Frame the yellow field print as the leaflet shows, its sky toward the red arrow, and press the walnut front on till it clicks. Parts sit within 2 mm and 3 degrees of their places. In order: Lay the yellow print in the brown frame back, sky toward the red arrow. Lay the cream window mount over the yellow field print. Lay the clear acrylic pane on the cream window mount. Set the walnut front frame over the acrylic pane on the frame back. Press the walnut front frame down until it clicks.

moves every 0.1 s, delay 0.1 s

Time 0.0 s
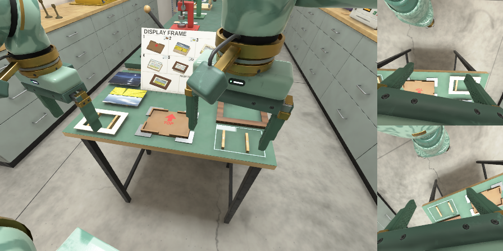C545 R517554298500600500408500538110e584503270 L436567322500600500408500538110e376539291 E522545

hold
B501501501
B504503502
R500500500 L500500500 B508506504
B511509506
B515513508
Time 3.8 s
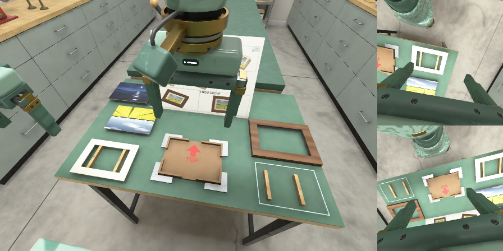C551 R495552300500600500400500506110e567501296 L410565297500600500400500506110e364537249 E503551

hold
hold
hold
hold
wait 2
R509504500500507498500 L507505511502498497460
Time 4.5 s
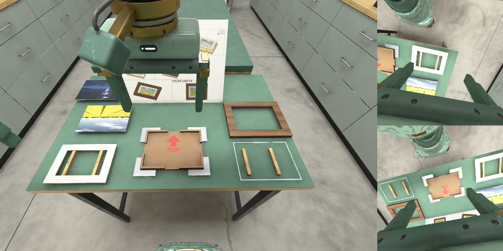C552 R491551300500600500400500500110e563501300 L407565292500600500400500500110e363537241 E500552

R520508500500515495460 L515511525505496493460e503516517
R530513502499523493460 L522516538507494491460e507526527
R536516502498529492460 L527519548509491490460
R539517501496532491460 L531523555511489492460
R539517500495532491461 L533525559512489495487e528548544
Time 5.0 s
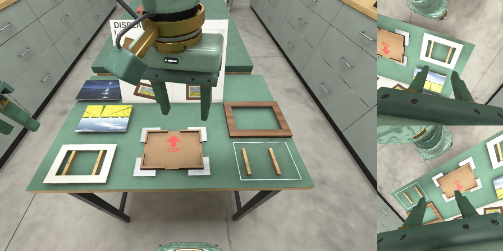C552 R504558301510599496408511538046e572503300 L417573310513598512402514490025e368553257 E500552

R538516499495531492500 L531523557514491500500e534545543
R538517499494532492500 L529522552515494507500e537540539
R537517499493531493500 L526518547518498515500e539534534
R537516499492531494500 L523513543521502522500e540530529
R536516498492532495500 L519508531521505525500e529518520
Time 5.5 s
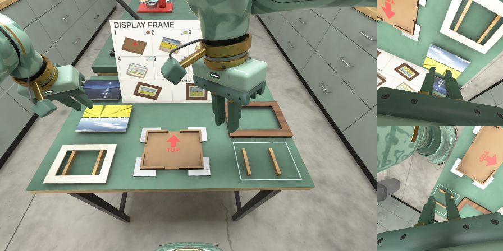C552 R524567301515596476447528580022e589512299 L432585338499593538402506483022e388573277 E500552

R536517498491532496500 L514503518519507525500e519512512
R534516498491531497500 L511502509516511523500
R534516499491531498500 L512503505513513521500
R533516500491531499500 L513504503513516519500
R533516500491532500500 L515506502512520518500
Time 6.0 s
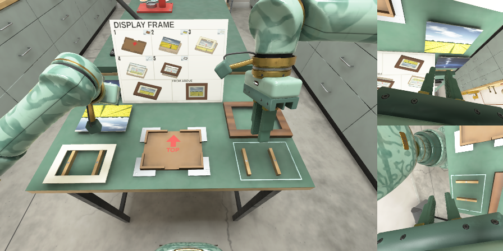C552 R545577300496589454506546588022e610524290 L440588346474569568407464500022e395579278 E500552

R532516500491532502500 L516508502512523516500
R532516501492531503500 L516508502511525514500
R532516502492531504500 L516508501510526512500
R532516503493531504500 L514507500509525510500
R532516504493531505500 L511505500509524508500
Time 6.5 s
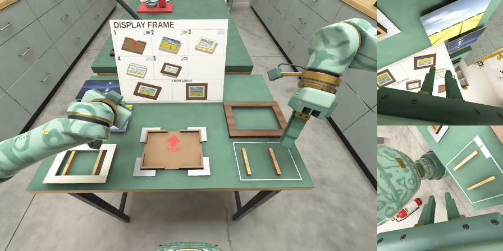C552 R562585302462579453549561563022e628535271 L448592347494549587426439529022e385575271 E500552

R532516504494532506500 L509502500508524507500
R532516505495532507500 L508500500508524507500
R532515506496532508500 L508498499509524507500
R533516507497532508500 L507497499510524507500
R533515507498530508500 L507496499510525507500
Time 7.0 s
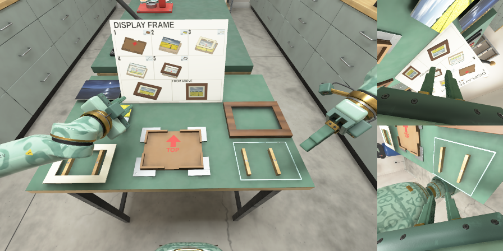C552 R579594305430568479564574521022e637540249 L453592347527535589452424545022e375566263 E500552

R528512506499526507500 L506497499510526507500
R521509504500520505500 L505497499510525507500
R511505502500511502500 L504498498509523506500
R504502501 L503498498508522505500
L501499497508523506500
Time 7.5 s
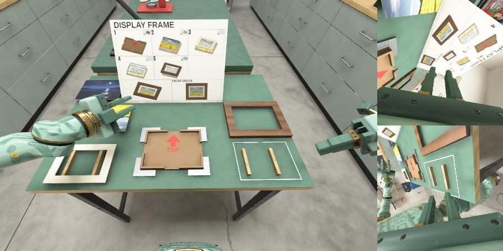C552 R589598307421562501562579501022e639540239 L457592346561527575484412544022e370559259 E500552

L501498496509525506500
L501498496509524505500
L501499495509522505500e503501505
L502500494509523506500e504503507
L502500493510525506500e506503512
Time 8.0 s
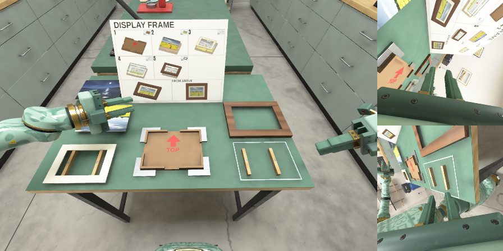C552 R589598307421562500562579501022e639540239 L458592344583524550509405532022e371557261 E500552

L502500492511528507500
L502499491513529508500
L501500489514531508500
L500501487514532509500
L499501487515532509500
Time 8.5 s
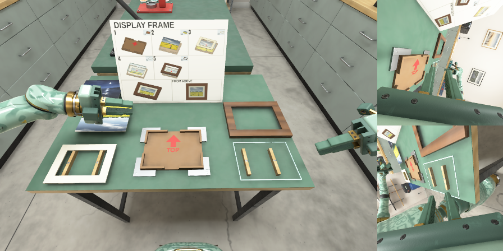C552 R589598307421562500562579501022e639540239 L458592339595531508531405498022e377558272 E500552

L499501488516533509500
L498501488516534510500
L497502489516535511500
L496502490517536510500
L496502492517537510500
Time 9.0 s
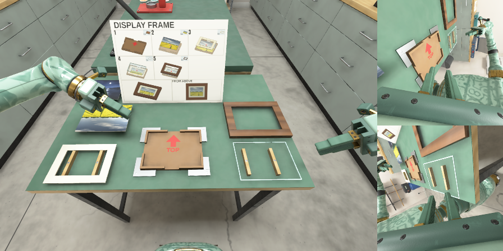C552 R589598307421562500562579501022e639540239 L457594332575554462529421446022e388552287 E500552

L495503494516538510500e530474530
L494503497515538511500
L494502500514538511500
L494503503513538511500
L493504506512540511500
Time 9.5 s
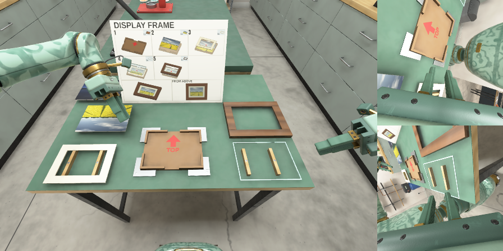C552 R589598307421562500562579501022e639540239 L454595331533575443497441419022e404539300 E500552

L492505509510540511500
L492508511507539511500
L492511513505538512500
L492515515504538512500
L493518517502539512500
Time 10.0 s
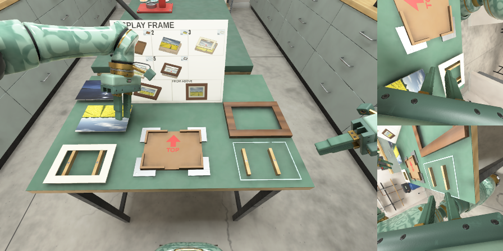C552 R589598307421562500562579501022e639540239 L449600337477584451452446430022e425531308 E500552

L495520519499539513500
L497521521498539514500
L500520523497539514500
L503518524496539514500
L506514521496532513500
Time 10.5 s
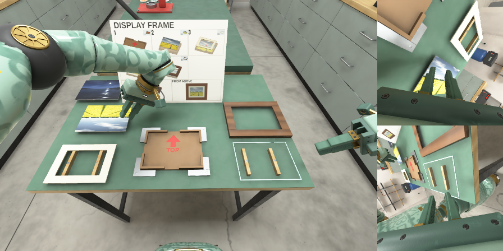C552 R589598307421562500562579501022e639540239 L448610348432571482433430476022e447536309 E500552

L507510517496524510500e522515497
L505506509498514505500
L502502503
L500500500500502500500
hold
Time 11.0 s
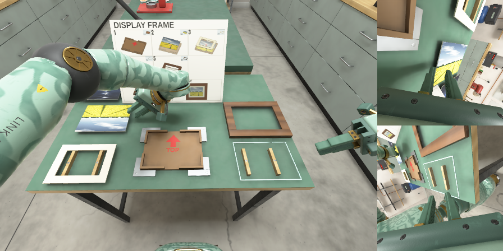C552 R589598307421562500562579501022e639540239 L450613354421562501438421499022e453540308 E500552

L499501499
L495506500
L490511501499499500500
L488514502
L487513502499500500500
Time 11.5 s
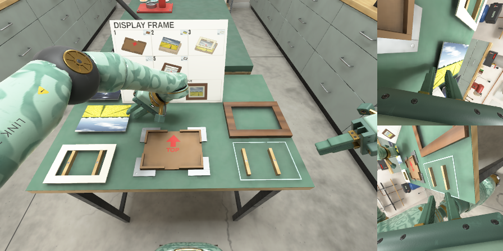C552 R589598307421562500562579501022e639540239 L447617355421562500438421499022e452543308 E500552

L486508500
L485503500
L490501500
L495500500
hold
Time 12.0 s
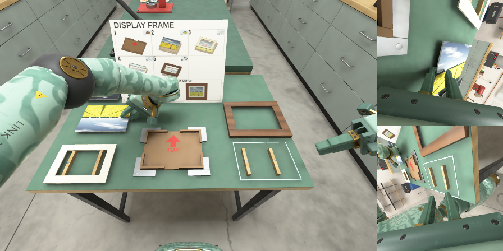C552 R589598307421562500562579501022e639540239 L441620355421562500438421500022e448544309 E500552

hold
L499500499500500500478
hold
hold
hold
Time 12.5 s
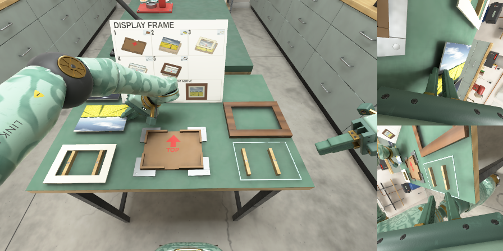C552 R589598307421562500562579501022e639540239 L441620355421561500439421499010e448544309 E500552

hold
hold
L500487500
L500471500
L500455500
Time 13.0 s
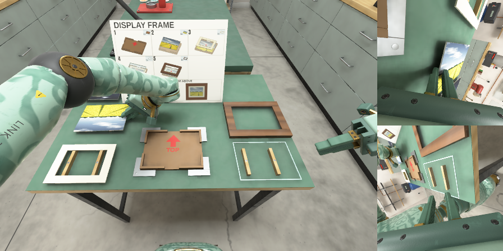C552 R589598307421562500562579501022e639540239 L440613355420560500440420499007e447538309 E500552

L501445499500499498500
L501440496500495497500e488456496
L502444491500489495500
L504458482501479492500
L506473476502470489500
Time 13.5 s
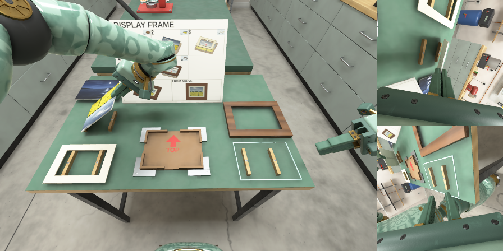C552 R589598307421562500562579501022e639540239 L441586351426566489435425489002e442518307 E500552

L509482474504464488500
L510486476505464490500
L512489478505464491500
L513490479506463492500
L513492480506463494500
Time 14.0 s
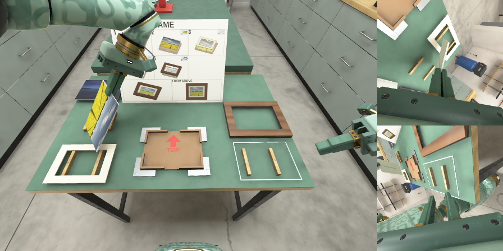C552 R589598307421562500562579501022e639540239 L447579339459580457446440441002e430514305 E500552

Re500499500 L512493482505463496500e465509495
L512495482504463497500
L512497483503462498500
L513499483500462499500
L513501484498463499500
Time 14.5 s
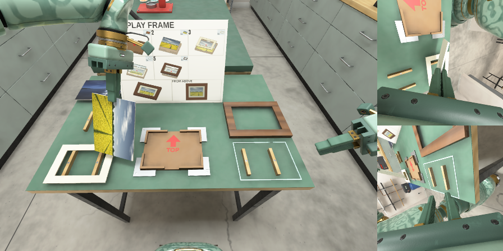C552 R589598307421562500562579501022e639540239 L453577331493585448489447416002e412521302 E500552

L513503484497463498500
L513504485495463497500
L514506485493463495500
L515509487492463493500
L515512489491464491500
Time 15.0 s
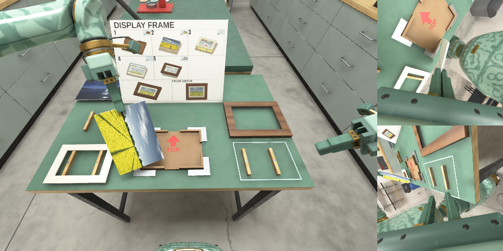C552 R589598307421562500562579501022e639540239 L460580323533579449540439431002e394538294 E500552

L515513491491465489500
L515516493492465487500
L514518495493466485500
L512521498494466483500
L509522500496467483500
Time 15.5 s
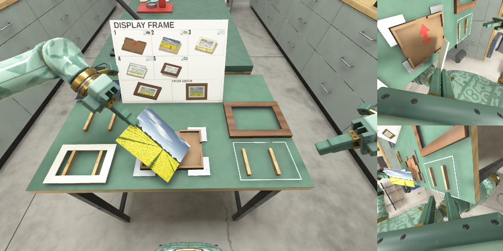C552 R589598307421562500562579501022e639540239 L468588320575561474555421474002e379555276 E500552

L506522502498472486500
L503519502499480489500
L501512501500489493500
hold
L500500500500499500500
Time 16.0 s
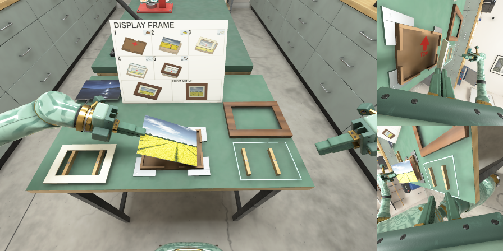C552 R589598307421562500562579501022e639540239 L470598320590544503544410495002e374561265 E500552

hold
L500500500
L500501500
L502505502501500498500
L503509503501499497500
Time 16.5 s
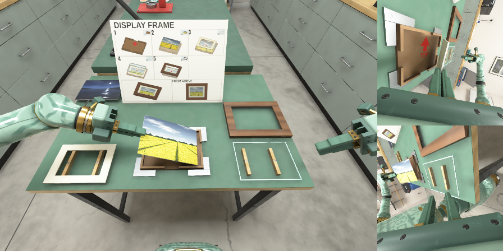C552 R589598307421562500562579501022e639540239 L470598321590544503544410495002e374562265 E500552

L502511502501499497500
L501510500
L500506498500500498500
L500504497
L500507499497500498500
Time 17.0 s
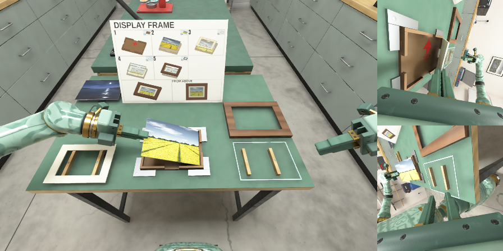C552 R589598307421562500562579501022e639540239 L471603321592540504540408495002e375565264 E500552

L500511502494500497500
L501511503495500496500
L500509502498500496500
L500505501500500497500
L500502500
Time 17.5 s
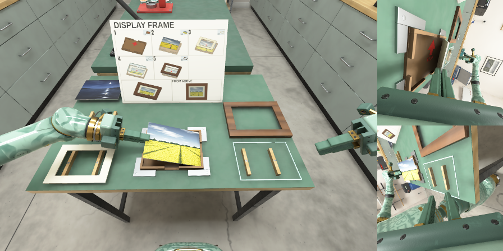C552 R589598307421562500562579501022e639540239 L471608322594534502534406500002e378570265 E500552

hold
hold
L500503499500500508511
L500506499500500515516
L499509500501500519500
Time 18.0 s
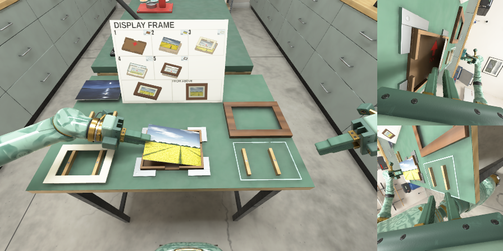C552 R589598307421562500562579501022e639540239 L471609322590543502543410500018e377567266 E500552

L498513500501500519504
L498514500500500519500
L499514500500500519500
L498512500500500519500
L499509500500500518500e507486518
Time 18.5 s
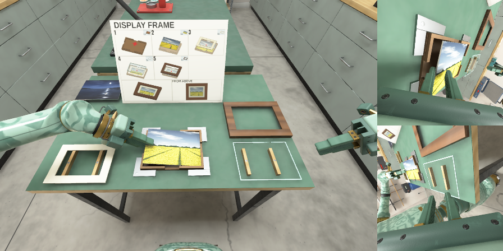C552 R589598307421562500562579501022e639540239 L470617322568574502574432500022e379560274 E500552

L498507500501500516500
L498505500501500513500
L497503499500500508500
L496501499
L494499499
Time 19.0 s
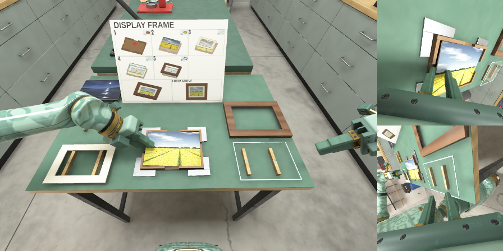C552 R589598307421562500562579501022e639540239 L469619322555583503583445499022e381556279 E500552

L494499500
L496499500
hold
hold
hold
L490490498500500499500
